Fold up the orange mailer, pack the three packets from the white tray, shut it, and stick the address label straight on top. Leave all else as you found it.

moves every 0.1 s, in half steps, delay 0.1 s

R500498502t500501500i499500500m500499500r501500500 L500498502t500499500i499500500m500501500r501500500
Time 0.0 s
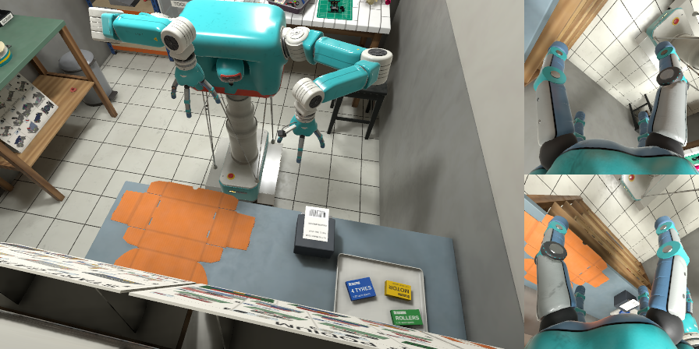C557 R445664430500600500599500484126t500427623i572500623m500572623r428500623e383624465 L530697410501600500401501517126t500573623i573500623m500427623r427500623e588653452

R500494502t500509500i491500500m500491500r509500500 L500494502t500491500i491500500m500509500r509500500
R500490502t500512500i488500500m500488500r512500500 L502490502t500488500i488500500m500512500r512500500
R502490502t500511500i489500500m500489500r511500500 Lt500489500i489500500m500511500r511500500
Rt500508499i490500499m500490499r510500499 Lt500492500i489500500m500511500r511500500
Rt500506500i490500500m500490500r510500500 L500496500t500494500i489500500m500511500r511500500
Rt500505500i489500500m500489500r511500500 Lt500495500i489500500m500511500r511500500
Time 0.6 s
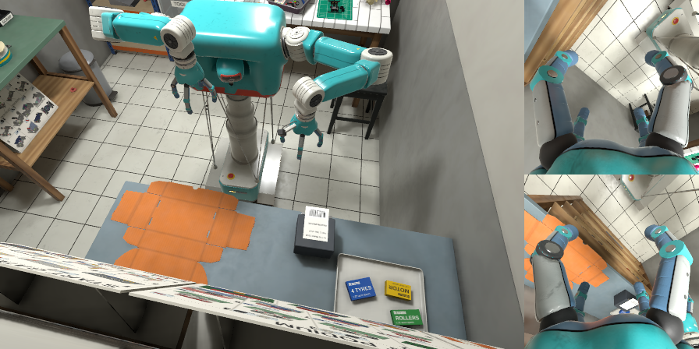C557 R445663430500600500599500484102t500442623i557500623m500557623r443500623e383623466 L530696410501600501401501517103t500558624i558500624m500442624r442500624e587653452

Rt500506500i488500500m500488500r512500500 Lt500495500i489500500m500511500r511500500
Rt500507500i489500500m500489500r511500500 Lt500494500i489500500m500511500r511500500
Rt500508500i489500500m500489500r511500500 Lt500492500i489500500m500511500r511500500
R499496504t500508500i488500500m500488500r512500500 L499494504t500492500i488500500m500512500r512500500
Rt500508500i488500500m500488500r512500500 Lt500491500i488500500m500512500r512500500
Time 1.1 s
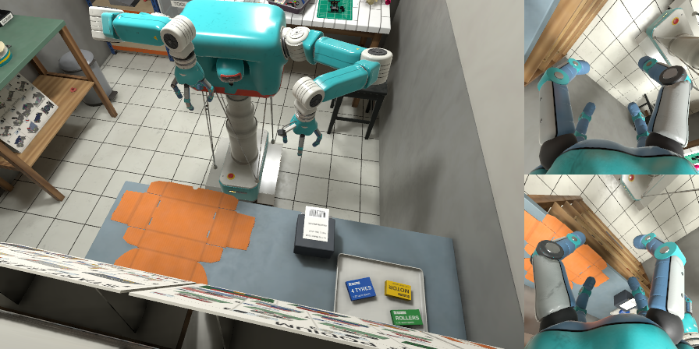C557 R445663430500600500599500484077t500452623i542500623m500542623r458500623e383623466 L530696410501600501401501517077t500549624i542500624m500458624r458500624e587653452

Rt500508500i488500500m500488500r512500500 Lt500492500i488500500m500512500r512500500
R502496502t500512500i487500500m500487500r513500500 Lt500489500i487500500m500513500r513500500
Rt500512500i487500500m500487500r513500500 Lt500488500i487500500m500513500r513500500
Rt500512500i487500500m500487500r513500500 Lt500487499i487500499m500513499r513500499
Rt500513500i494500500m500494500r506500500 L502496502t500487499i493500499m500507499r507500499
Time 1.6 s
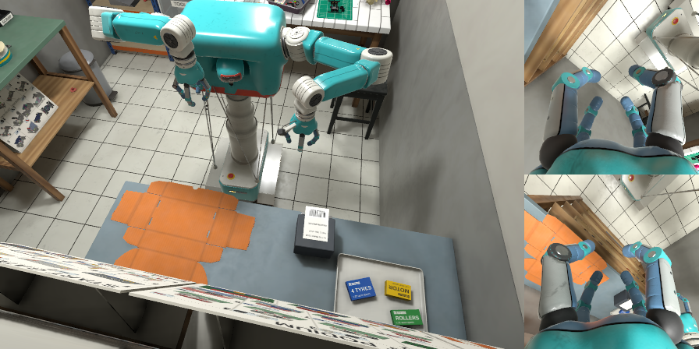C557 R445662430500600500599500484044t500467623i524500624m500524624r476500624e383623466 L530696410501600500401501517045t500534624i524500624m500476624r476500624e587653452

R502486502t500513499i494500499m500494499r506500499e498522481 L502486502t500487500i494500500m500506500r506500500e500504498
R501468504t500506500e501534467 L502468502i499500500m500501500r501500500e499502496
R500456502t500508496i483500493m500483493r517500493e506528471 L500458502t500493497i485500494m500515494r515500494e497494493
R500454502t500503500i499500500m500499500r501500500e513518476 L499454504t500497500i499500500m500501500r501500500e495490493
R502460502t500508497i489500495m500489495r511500495e514512481 L500460502t500491496i487500494m500513494r513500494e495488495
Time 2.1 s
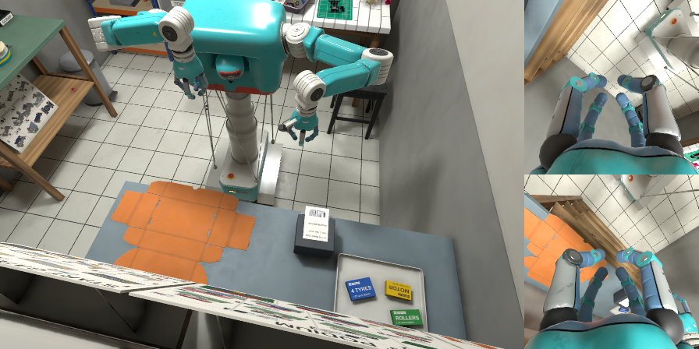C557 R445655430501600500599499484017t500481622i512500621m500512621r488500621e385629460 L530689410501600500401501517018t500518622i513500621m500487621r487500621e587652451

R502474500t500517491i480500486m500480486r520500486e509508486 L500474500t500482491i479500486m500521486r521500486e497490497
R500490500t500500501i505500502m500505502r495500502e504506493 Lt500501501i505500502m500495502r495500502e498502498
Lt500506504
Ri511500505r489500505
hold
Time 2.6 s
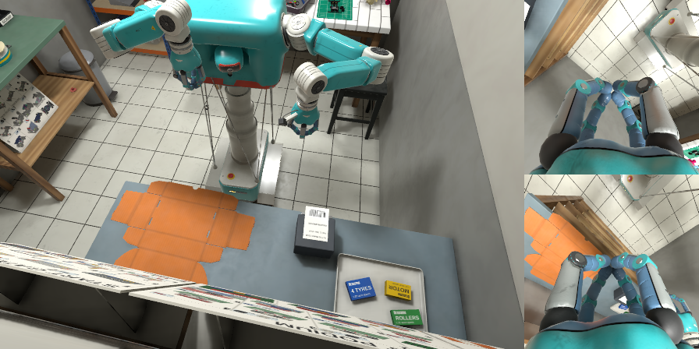C557 R445651430500600500599500484016t500484622i514500622m500514622r486500622e386630458 L530685410501600500401501517017t500516623i515500622m500485622r485500622e586651451

Rt500499501
hold
Rm500501500 L498498502500500502500
L491500502501500506500
L483502503502500511500
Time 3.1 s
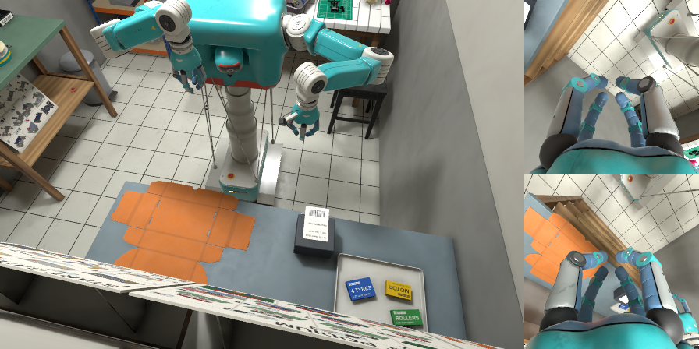C557 R445651430500600500599500484020t500483623i517500623m500516623r483500623e386630458 L529685410500600500401500517020t500517623i517500623m500483623r483500623e586651451

L475504503503500515500
L467506503504500519500e500506498
L459506501503500525500e500506500
L453504502504498529500e502512500
L446502503505496534500e502516500
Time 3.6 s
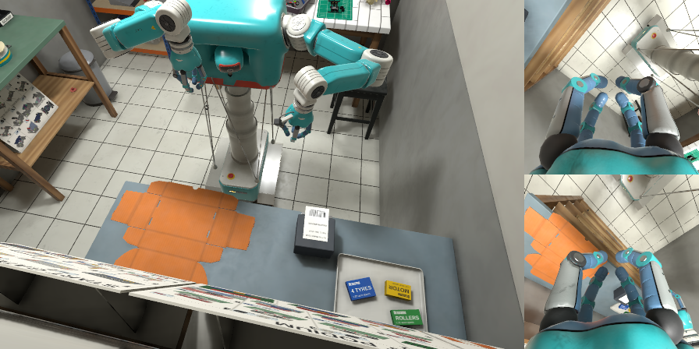C557 R445651430500600500599500484020t500483623i517500623m500517623r483500623e386630458 L520687410481598503403481516020t500517623i517500623m500483623r483500623e586654450

L438500501508494539500e502518500
L435494498509492543500e500514500
L433486496508488547500e503518503
R500498502 L432480494509486551500e503522503
L433474488511482554500e500524500
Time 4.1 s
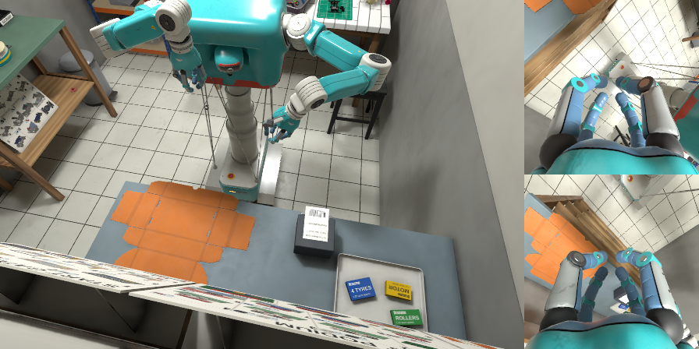C557 R445651430501600500599499484020t500483623i517500623m500517623r483500623e386630458 L501686410444583507417444506020t500517623i517500623m500483623r483500623e586659450

L437464478513478554500e502526502
L445456472516474557500e502526502
L455452462518468559500e503526505
L466452450518462557500e503526505
L480450439520458558500e501528504
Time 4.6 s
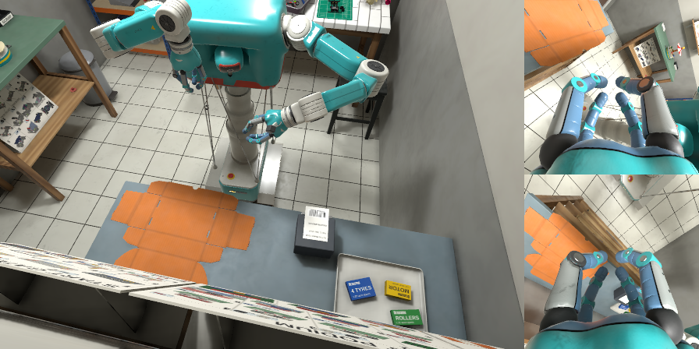C557 R445651430500600500599500484020t500483623i517500623m500517623r483500623e386630458 L485674401409542497460411479020t500517623i517500623m500483623r483500623e586665451

L497456428522456558500e503532507
L513460419525452556500e501532506
L524468415531448556500e499534506
L528476418537448555500e493534503
L527488424543452556500e484538497
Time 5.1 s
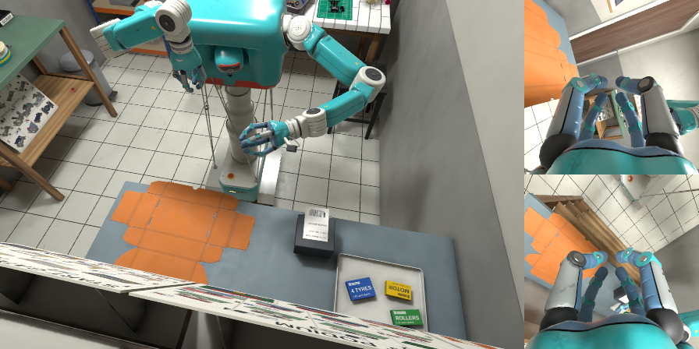C557 R445651430500600500599500484020t500483623i517500623m500517623r483500623e386630458 L487663378409497458525416452020t500517623i517500623m500483623r483500623e586674452

L516500434551456558500e475542491
L506520444561460558500e468542487
L493542456570464554500e460542485
L488558469573466549500e458540485
L488570481574470538500e460536487
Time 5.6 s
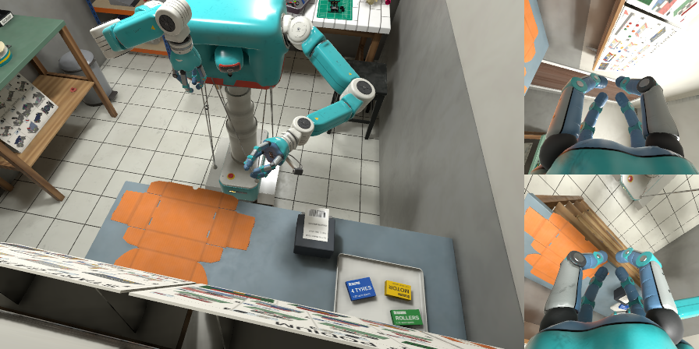C557 R445651430500600500599500484020t500483623i517500623m500517623r483500623e386630458 L489669361438491422577477441020t500517623i517500623m500483623r483500623e577685448

L494570489569470531500e461530490
L503564495564468528500e465524490
L512556501559468523500e469518491
L520548504553468520500e473514492
L525542509550466517500e475512493
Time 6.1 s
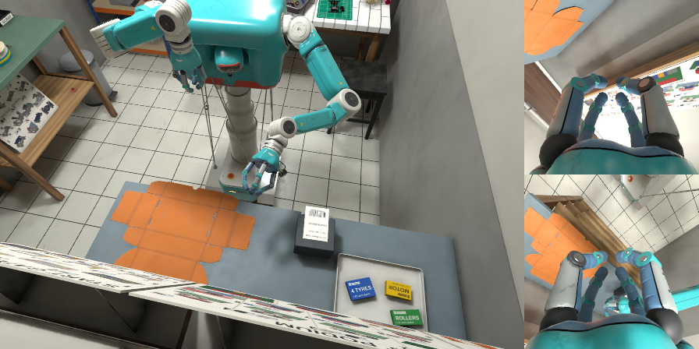C557 R445651430500600500599500484020t500483623i517500623m500517623r483500623e386630458 L491688358461529413590531470020t500517623i517500623m500483623r483500623e568691446

L524538513546468514500e477510493
L521534519543472511500e477510495
L517532524539474510500
L515530528537476508500
L512526529534478505500
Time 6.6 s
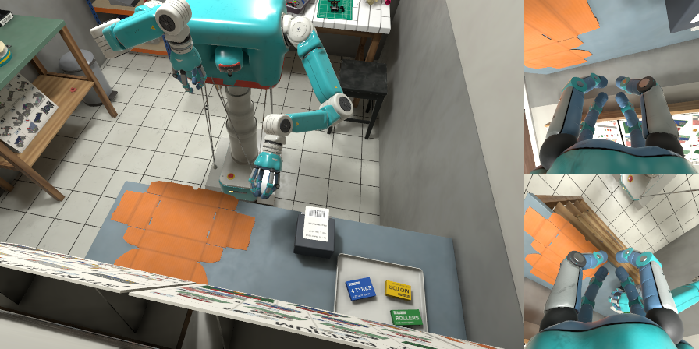C557 R445651430500600500599500484020t500483623i517500623m500517623r483500623e386630458 L497700363478560423588547512020t500517623i517500623m500483623r483500623e562693444

L510520529530482504500e482508496
L509516526524486503500e484510499
L507514524520488502500
L504508521518490502500
L504504517514492501500
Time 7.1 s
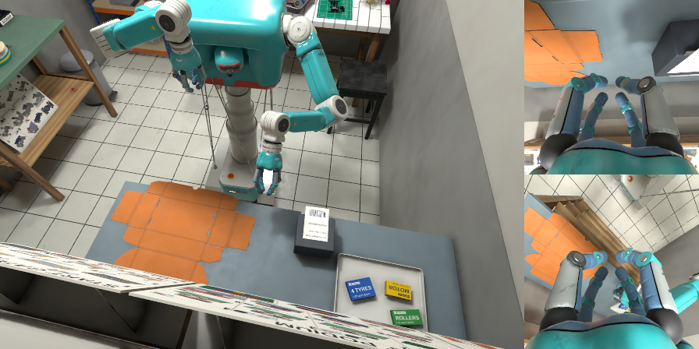C557 R445651430500600500599500484020t500483623i517500623m500517623r483500623e386630458 L499706370486577437582544536020t500517623i517500623m500483623r483500623e559695443

L503502513508494502500
L503500507504498501500
L501498504
hold
hold
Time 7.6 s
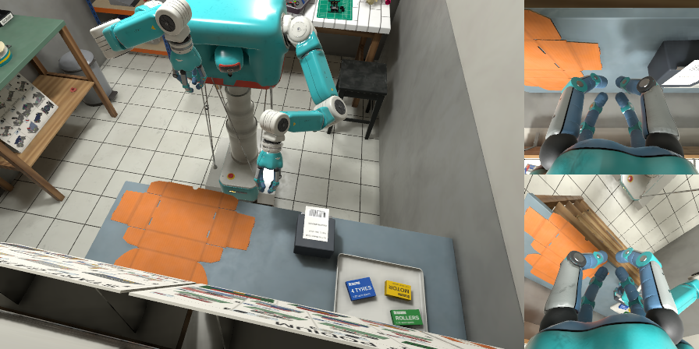C557 R445651430500600500599500484020t500483623i517500623m500517623r483500623e386630458 L500707372488580442581542541020t500517623i517500623m500483623r483500623e558695443

hold
R500500500498500500500
R495510487494498499500
R482526468491494496500
R471544447485490495500
R458562428476486497500e458554495
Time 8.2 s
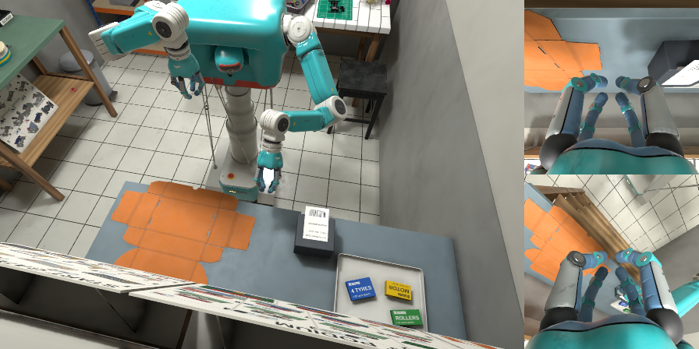C557 R442657423503600493599496488020t500483623i517500623m500517623r483500623e382634457 L500707372488580442581542541020t500517623i517500623m500483623r483500623e558695443

R445578414469482500500e447566499
R431588410465478503500e440574503
R419594411461472510500e434582512 Le498500500
R411596418457468517500e432586522
R407592429458466526500e434582529
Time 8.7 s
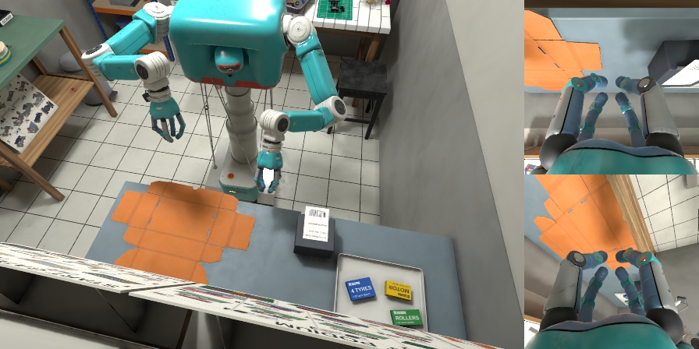C557 R419685395502590457599505516020t500483623i517500623m500517623r483500623e365655459 L500707372488580442581542541020t500517623i517500623m500483623r483500623e558695443

R407588445460464532500e437578536 L500498502
R415582459466464536500e442572541
R426566474470466536500e452562541
R441552487476470534500e461550539
R456540495482476529500e471536531
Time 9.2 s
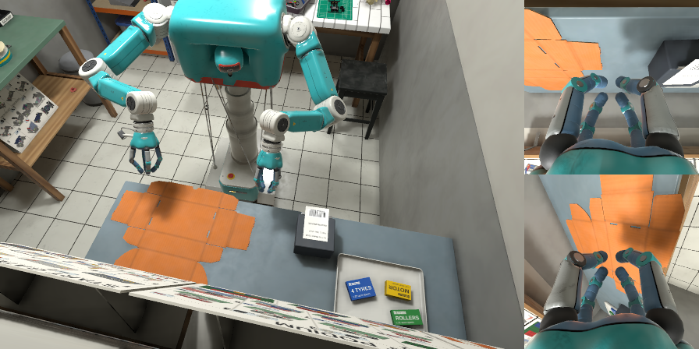C557 R400703385493575434584540537020t500483623i517500623m500517623r483500623e351673469 L500707372488580442581542541020t500517623i517500623m500483623r483500623e558695443

R472526498488484520500e481526522
R485512503494490511500e489518514
Re495506505
R500498502
hold
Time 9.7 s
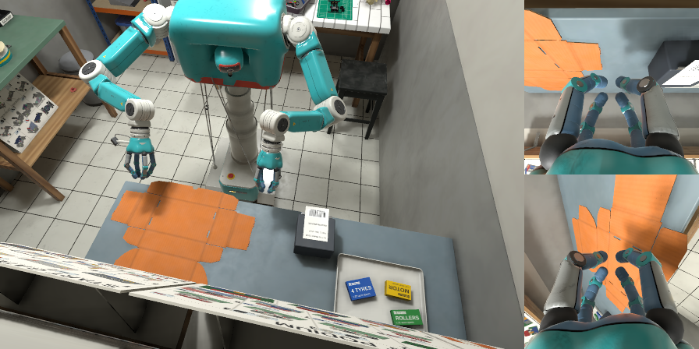C557 R396707385492570429576550541020t500483623i517500623m500517623r483500623e348677473 L500707372488580442581542541020t500517623i517500623m500483623r483500623e558695443

hold
B502500499
B511500496
B525500490
B538499482
B547499478
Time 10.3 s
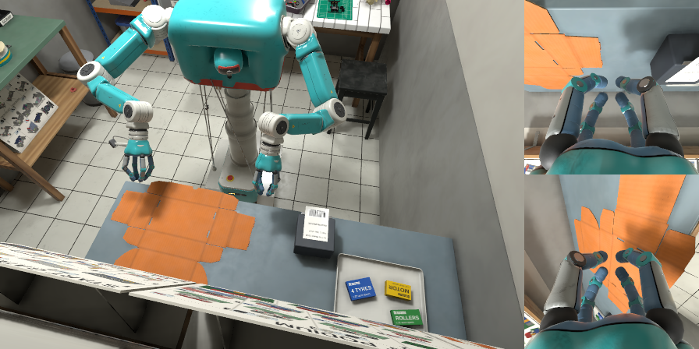C557 R392706379491570429577550540020t500483623i517500623m500517623r483500623e345677465 L496707364487580442581542540020t500517623i517500623m500483623r483500623e554695431

L498498500 B553498478
R500496502 B552497481
R500496502 L502496502 B548497486
B538496495
B524495501
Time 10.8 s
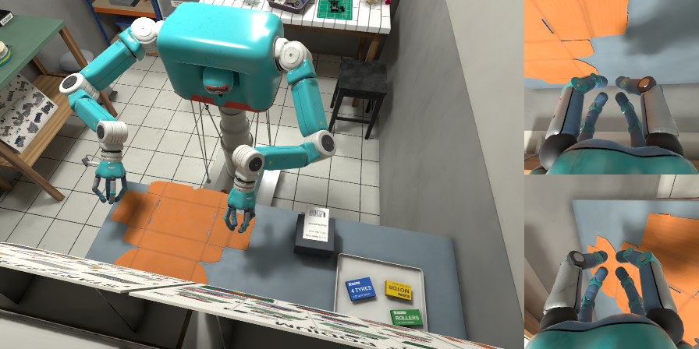C557 R373707359484570431580550532020t500483623i517500623m500517623r483500623e335677452 L475707335481580444585542532020t500517623i517500623m500483623r483500623e540695397

hold
hold
R503494503500500502500
hold
hold
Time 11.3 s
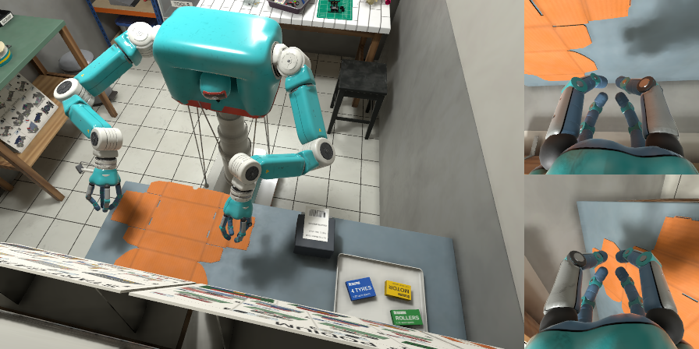C557 R373706355484570430580551533020t500483623i517500623m500517623r483500623e335677447 L476707332482580443585542532020t500517623i517500623m500483623r483500623e541695396

hold
hold
hold
hold
hold
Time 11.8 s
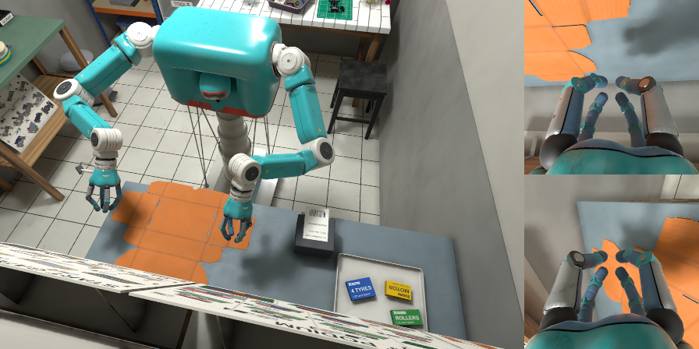C557 R373707355484570430580551533020t500483623i517500623m500517623r483500623e335677447 L476707332482580443585542532020t500517623i517500623m500483623r483500623e541695396

R500512498 L496512499 B500500500
R499528494 L491528494
R498540491 L488540491
R500548492 L486546491
R500550490500502500500 L486550491
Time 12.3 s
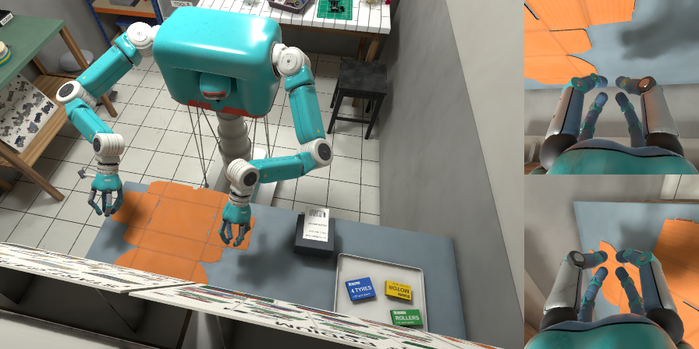C557 R373716353484570430580551533020t500483623i517500623m500517623r483500623e337681447 L473716330482580443585542532020t500517623i517500623m500483623r483500623e539698398

R500548490 L486550491502502500500
R500542492 L488544491
R499532494500500498500 L491532494
R500516498 L494516499
hold
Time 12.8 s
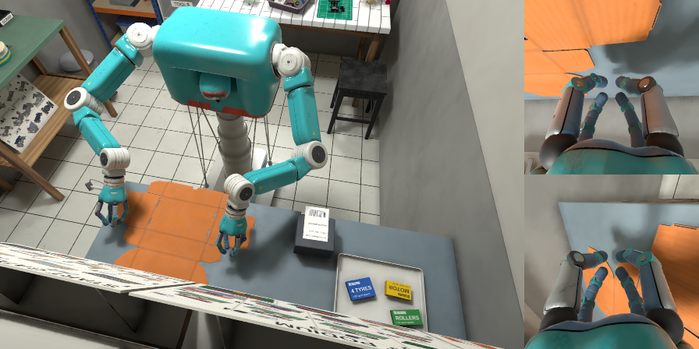C557 R373726350484571431580550533020t500483623i517500623m500517623r483500623e340686447 L470726327481581444585542532020t500517623i517500623m500483623r483500623e536702399

R500498502
hold
L502498500
R500506500 L500506500
R500514500 L498516502
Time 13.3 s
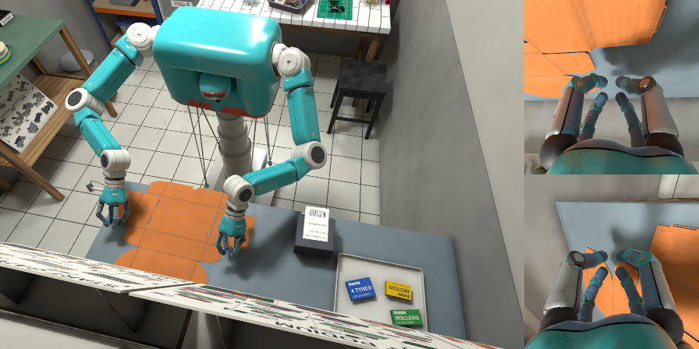C557 R373726350484570431580550533020t500483623i517500623m500517623r483500623e340687447 L470727327481581444585542532020t500517623i517500623m500483623r483500623e536702399

R502522502 L495522503
R502524502 L498524502
R500522502 L498522502
R500518502 L498518502
R502512502 L500512502
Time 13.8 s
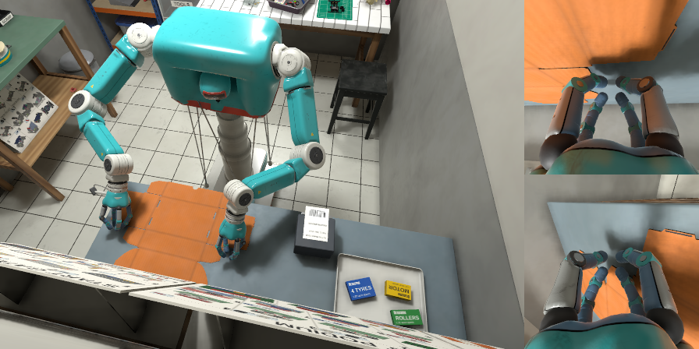C557 R373733350484571431580550533020t500483623i517500623m500517623r483500623e341690447 L469734327481581444585542532020t500517623i517500623m500483623r483500623e535704401

R502506500 L502508502
R500502500
L500500500500500498500
L500500500t500501500
Rm500502501
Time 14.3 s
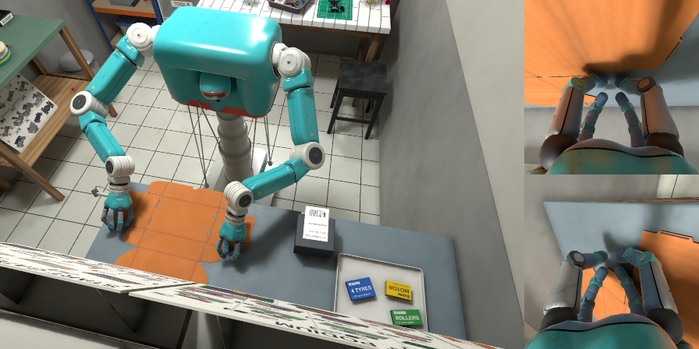C557 R373735350485570431580550533019t500483623i517500623m500515622r483500623e341690447 L469735327482581444585541532019t500516623i517500623m500483623r483500623e535705401

R499500504 L499500504
R501500513 L495500513t500502501
R504500521m500503501 L492500527500498500500
R503500515500496500500 L498498536500494500500t500503501
R501500504500488500500 L507500542500490500500
